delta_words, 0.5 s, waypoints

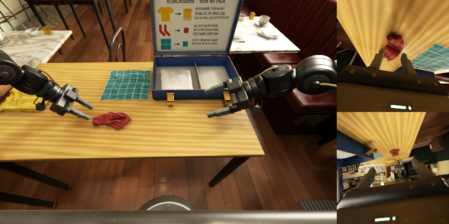R 149 393 350, -85 53 6, -7 0 -100, 100. L -339 481 375, 53 85 4, -8 1 100, 47. Base. Head 0 52. Camera 559, 0 79 61, 100 0 0

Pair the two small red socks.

R right 0 L left 8 down 17 tipaway 1 ccw 2 tipright 8 close 3 B500500500
